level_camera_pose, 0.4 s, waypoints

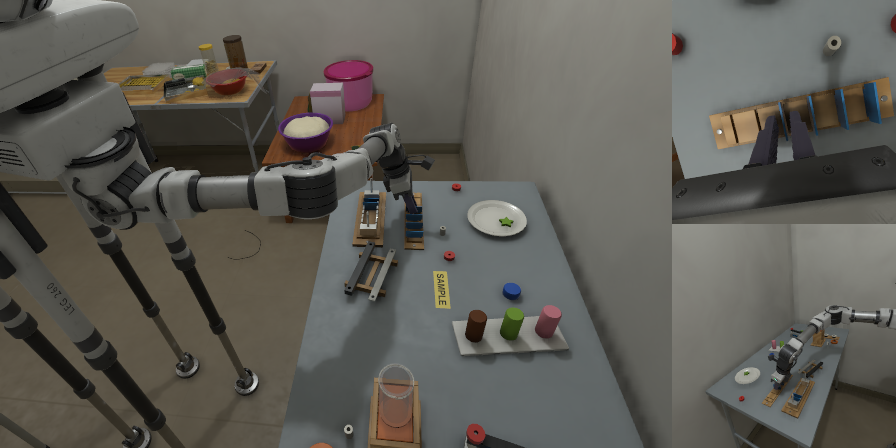R 152 702 871, 33 94 -5, -12 -1 -99, 16. Base. Camera 736, -6 65 76, 100 9 0
R538676468533594495488499401016 B500500500

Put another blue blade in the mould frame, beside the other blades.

R538675468534594495488499401000
